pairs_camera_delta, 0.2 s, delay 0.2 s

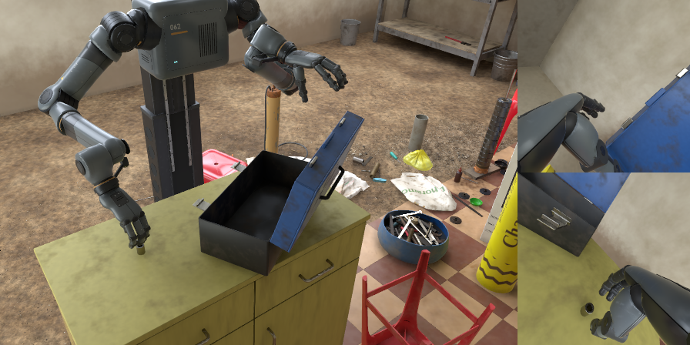R -337 164 1210, -3 83 55, 78 36 -51, 43, tips 17 18 123, 26 76 125, 6 77 124, -15 76 121. L 172 -223 1242, 45 87 21, -68 18 71, 96, tips 17 13 122, 29 -106 123, 6 -107 125, -18 -107 121. Camera 884, 2 -83 -55

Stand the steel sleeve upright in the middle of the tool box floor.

R: position x=+11 y=+28 z=+22 rotation rx=+0.2 ry=+0.1 rz=+0.5 grip=-3 thumb thumb_x=+0 thumb_y=+1 thumb_z=+0 index index_x=+0 index_y=-1 index_z=+0 middle middle_x=+0 middle_y=-1 middle_z=+0 ring ring_x=+0 ring_y=-1 ring_z=+0 | L: position x=+0 y=+0 z=+0 thumb thumb_x=+0 thumb_y=+0 thumb_z=+1 index index_x=+0 index_y=+0 index_z=+0 middle middle_x=+0 middle_y=-1 middle_z=+0 ring ring_x=+0 ring_y=+0 ring_z=+0
